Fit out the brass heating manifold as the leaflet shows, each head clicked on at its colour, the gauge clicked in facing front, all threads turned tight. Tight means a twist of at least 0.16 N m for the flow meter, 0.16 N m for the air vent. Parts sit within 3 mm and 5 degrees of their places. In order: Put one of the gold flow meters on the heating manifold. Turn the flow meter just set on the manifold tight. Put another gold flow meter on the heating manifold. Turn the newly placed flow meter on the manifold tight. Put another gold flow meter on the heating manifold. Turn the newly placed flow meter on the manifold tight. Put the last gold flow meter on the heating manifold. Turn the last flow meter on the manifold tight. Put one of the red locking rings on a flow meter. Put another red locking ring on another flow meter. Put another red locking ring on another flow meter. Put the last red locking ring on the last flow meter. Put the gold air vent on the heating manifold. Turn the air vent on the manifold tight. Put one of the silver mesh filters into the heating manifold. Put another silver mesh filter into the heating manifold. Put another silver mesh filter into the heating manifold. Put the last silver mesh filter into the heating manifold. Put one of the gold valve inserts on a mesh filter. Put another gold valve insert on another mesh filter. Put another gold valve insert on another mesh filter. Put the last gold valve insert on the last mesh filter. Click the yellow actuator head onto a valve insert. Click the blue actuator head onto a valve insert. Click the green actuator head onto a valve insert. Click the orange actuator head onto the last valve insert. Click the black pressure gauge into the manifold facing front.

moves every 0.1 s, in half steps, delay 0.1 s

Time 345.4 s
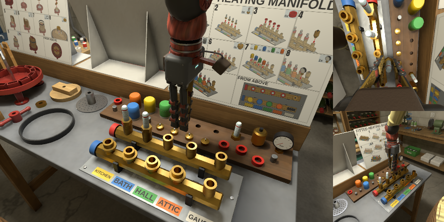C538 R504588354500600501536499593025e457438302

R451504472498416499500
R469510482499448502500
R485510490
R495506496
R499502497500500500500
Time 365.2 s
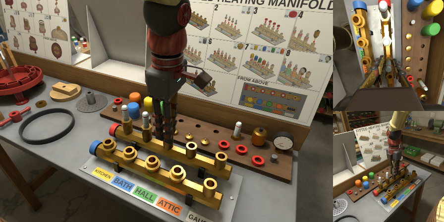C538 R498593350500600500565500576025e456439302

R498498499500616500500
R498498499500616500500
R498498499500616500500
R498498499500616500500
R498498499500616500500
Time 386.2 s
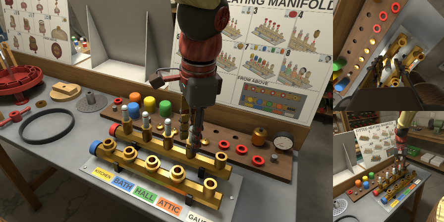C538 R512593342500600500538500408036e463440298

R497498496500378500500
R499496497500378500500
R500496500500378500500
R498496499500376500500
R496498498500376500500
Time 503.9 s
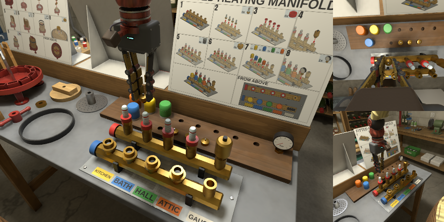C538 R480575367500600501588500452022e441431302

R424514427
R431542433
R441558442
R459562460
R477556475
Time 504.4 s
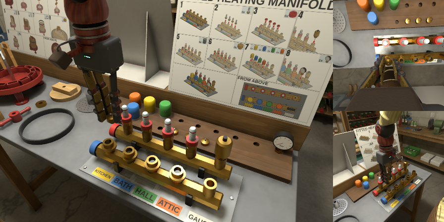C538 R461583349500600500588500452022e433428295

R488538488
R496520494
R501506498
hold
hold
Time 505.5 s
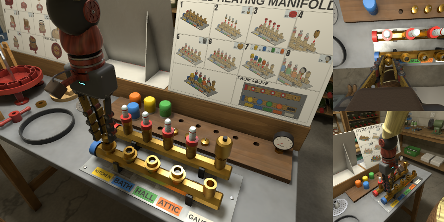C538 R459592347500600500588500452022e435431299

R501508498
R501508498
R499508497500500500512
hold
hold
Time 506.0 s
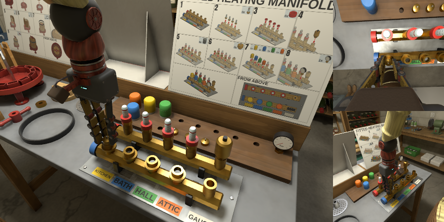C538 R459594347500600500588500452022e436433300

hold
hold
hold
hold
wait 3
R503498499
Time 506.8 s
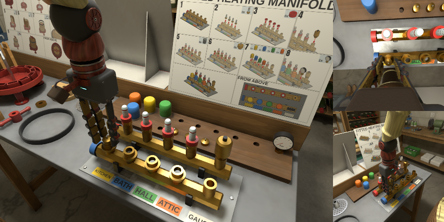C538 R459594347500600500588500452035e436433300

hold
hold
R499496497
hold
R499494497
R503476499
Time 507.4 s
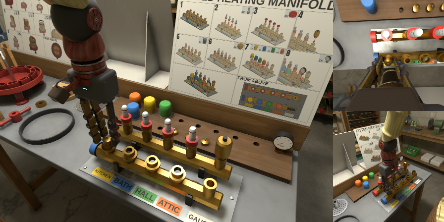C538 R460594347500600500588500452035e436433300

R510452503
R525430512
R541420520
R563424535
R577440542
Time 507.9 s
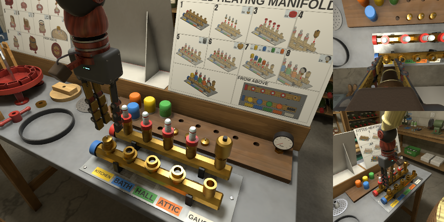C538 R466580350500600501588500452035e435427294

R587462549
R593480552
R593502550
R588522548
R577546542
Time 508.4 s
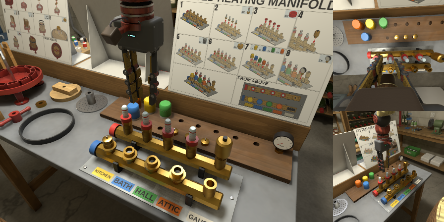C538 R486574362499600500588501452035e444430300

R566566537
R549584528
R533592519
R518584509
R505566503
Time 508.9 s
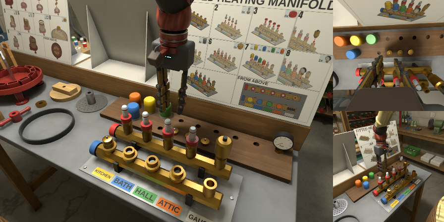C538 R503594372499600499588501452035e460449315

R500540500
R496522498
R496508498
hold
hold
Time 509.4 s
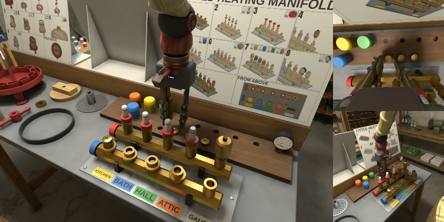C538 R503603372500600500588500452035e461453317

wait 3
R496496498
hold
hold
R496496498
hold
R496498498
R498512499
R498526499
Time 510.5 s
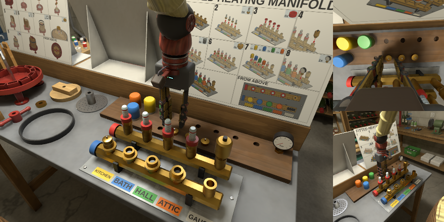C538 R503604372500600500588500452035e461453318

R498532499
R498530499501500498475
R497522496
R497512496
hold
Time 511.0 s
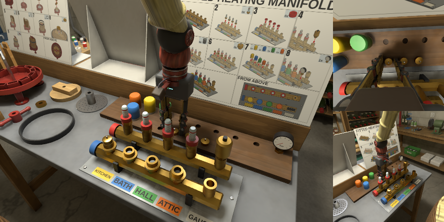C538 R503611372500600500588500452035e463458320

R498498499
hold
hold
hold
hold
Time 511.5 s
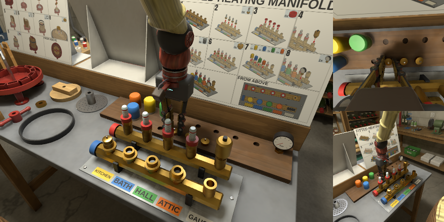C538 R503611372500600500588500452023e463458320

hold
R496476498
R495450496
R493418492
R488400488
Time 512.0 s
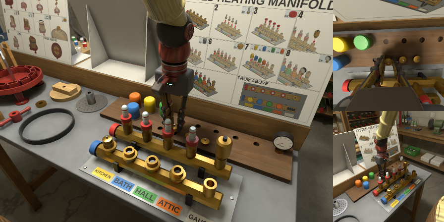C538 R502603371501600501588500452022e461452317

R482392482
R476396472
R464404460
R456414449
R442436436
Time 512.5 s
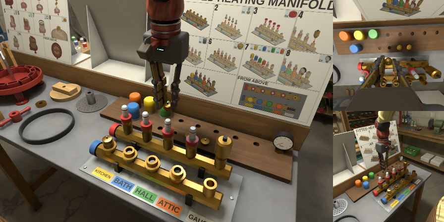C538 R496578364501600501588500452022e449434303

R433458427
R430488421
R430514421
R435542428
R445558440
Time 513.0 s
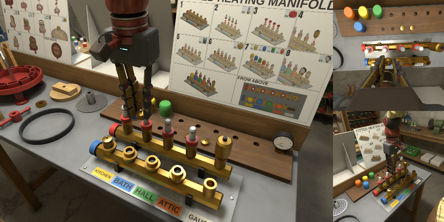C538 R479577345501600501588500452022e439427291

R463562457
R479556474499498502500
R491538487
R496522494
hold
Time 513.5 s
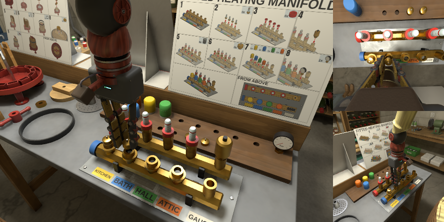C538 R474590339500600500588500453022e441431294

R499500497
hold
hold
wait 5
R499500497
R499504497
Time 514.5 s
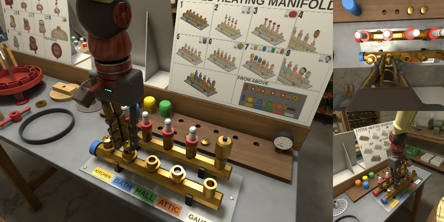C538 R474591339500600500588500453022e442431295

R500508500
R500508500
R498508499
R499506497
R499504497500500500512
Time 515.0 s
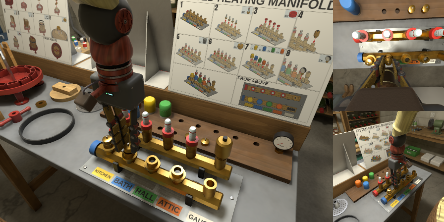C538 R474593339500600500588500453022e443433296

hold
hold
hold
hold
hold
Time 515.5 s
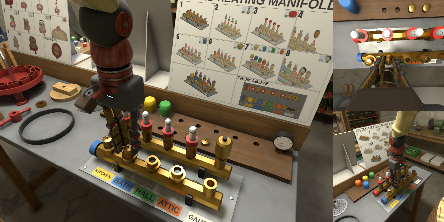C538 R474594339500600500588500453031e443433297

hold
hold
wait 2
R502472501
R507444504
R523418516
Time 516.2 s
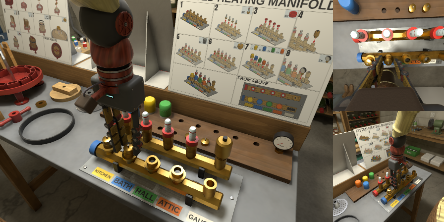C538 R474591340500600500588500453035e441430294

R541414525
R567426544
R585450555
R594484562
R596508563
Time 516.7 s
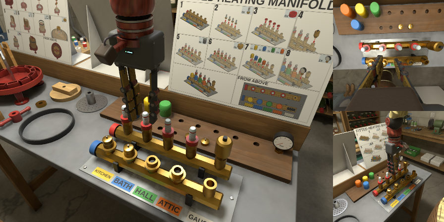C538 R489574350500600500588500453035e446429295

R590534557501502498500
R581552553
R566576543
R552588534
R531590522
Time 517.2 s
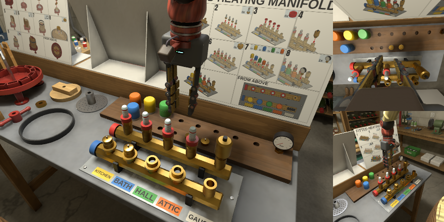C538 R510588364499600499588501452035e462445309

R517576511
R504552502
R499528497
R498508499
R496502498
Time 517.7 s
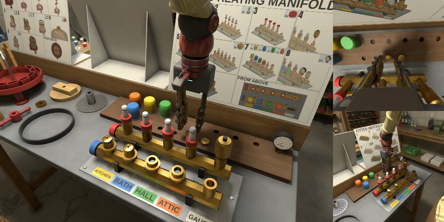C538 R514602366500600500588500452035e467453314

hold
hold
hold
R499512497
R497526496
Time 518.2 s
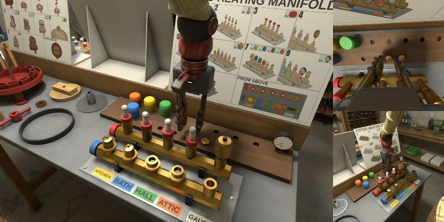C538 R514603366500600500588500452035e467454314

R497534496
R498528499500500500475
R496522498
R496514498
hold
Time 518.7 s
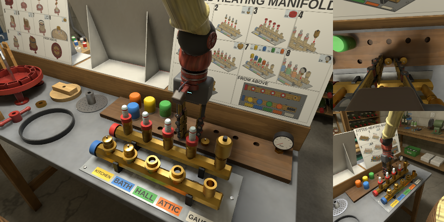C538 R514611366500600500588500452034e469459316

hold
hold
hold
R498474499
R497450496
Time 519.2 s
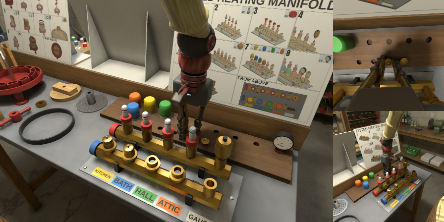C538 R514611366500600500588500452023e469459317

R495418493
R487402485
R483392480
R477396471
R469404458
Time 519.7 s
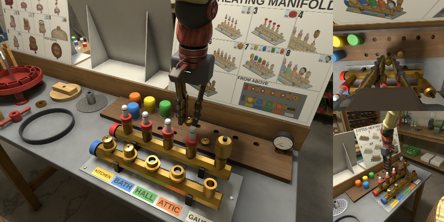C538 R512590363500600501588500452022e460442307

R461414448
R450436433
R440458422
R437488416
R438512418
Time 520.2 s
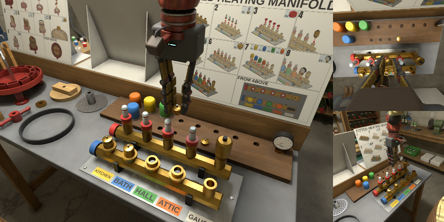C538 R500574348500600501588500452022e448428291

R441544424
R451560436
R467564455
R482554473
R491536487
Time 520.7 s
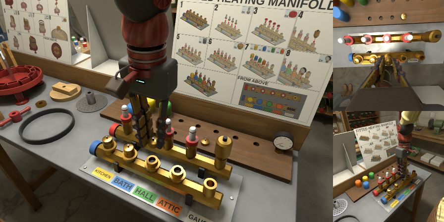C538 R489586332500600500588500452022e448431290

R495520493
R498506499
hold
hold
hold
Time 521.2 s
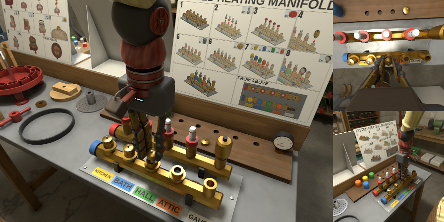C538 R488591331500600500588500452022e449432291

R498498499
R498504499
R498508499
R498508499
R498506499
R499506497
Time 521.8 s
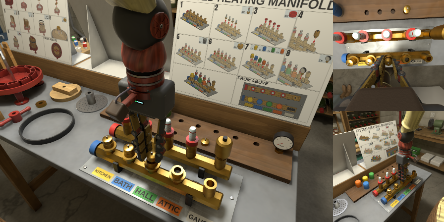C538 R488593332500600500588500452022e450434292

R499506497501500498512
hold
R498498499
hold
hold
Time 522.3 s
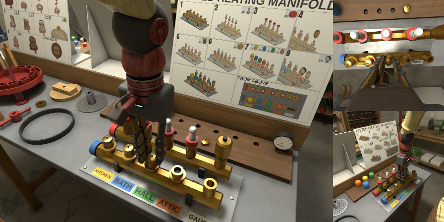C538 R488594331500600500588500452028e451434293

hold
hold
hold
R500472500
R505446504
R519418516
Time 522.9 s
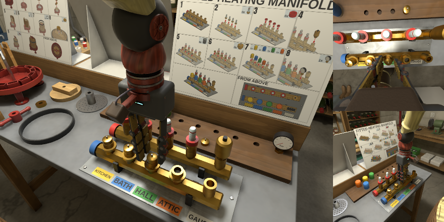C538 R489591332501600500588500452034e450433292

R536412527
R559424547
R577450560
R586482569
R588508570
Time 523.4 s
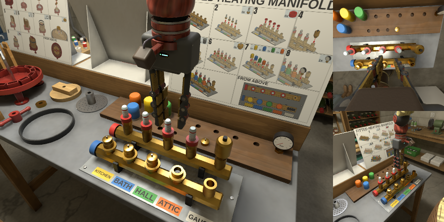C538 R505574344500600500588500452034e451430292

R583536563
R575554557
R560576545
R547588536
R527586522
